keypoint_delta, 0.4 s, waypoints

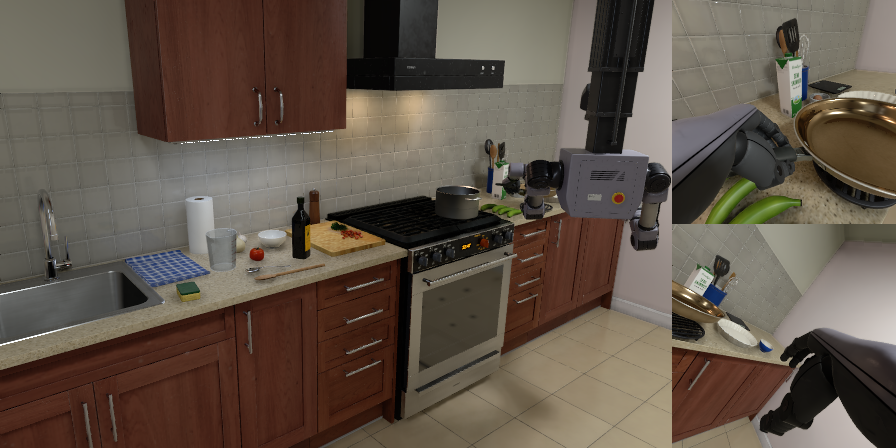R 1443 556 2599, 8 84 53, 12 -54 84, 78, tips 15 0 125, 25 93 125, 5 93 125, -15 94 122, -38 93 108. L 1006 628 2861, 47 84 26, 32 12 -94, 0, tips 15 -38 123, 22 -61 126, 5 -46 122, -11 -51 122, -29 -52 110. Base. Camera 1660, 0 28 96, 100 0 0

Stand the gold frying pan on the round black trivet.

R500500500499502497500497505t500500499m500500500r500499500l500500500 L503562504502497507505498498t505474489i498526488m500502499r499500500l500499500 B500500500
